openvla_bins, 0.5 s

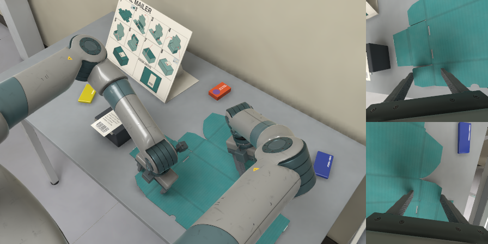R 235 190 1167, 28 79 55, 70 22 -68, 89. L -99 184 1178, -16 36 92, 72 68 -14, 92. Base. Camera 1038, -1 -66 -75

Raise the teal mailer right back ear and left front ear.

132 119 112 124 132 124 199 124 113 117 131 124 132 198 128 128 128
